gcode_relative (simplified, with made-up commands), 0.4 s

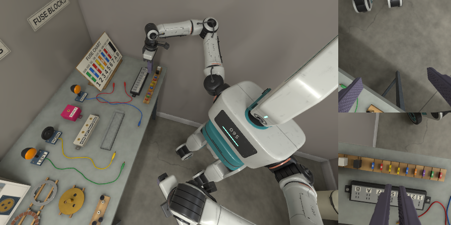R 211 -603 152, 0 0 -100, 70 71 0, 14. L 486 77 265, 0 0 -100, 0 100 0, 128. Base. Camera 557 29 881, -35 -37 -86, -85 51 13

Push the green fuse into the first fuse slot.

T1 G91 G1 X44.9 Y48.4 Z-54.7
